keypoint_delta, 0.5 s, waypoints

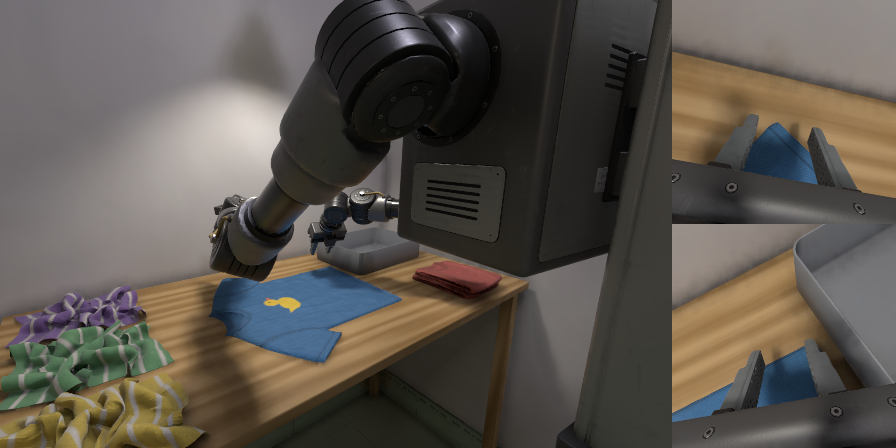R -46 315 1064, -24 79 56, 92 0 40, 44. L -321 316 949, -39 79 48, 78 0 62, 54. Base. Camera 391, 0 21 98, 100 -2 0

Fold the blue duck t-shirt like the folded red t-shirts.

R495559501512500511515499501 L499559507
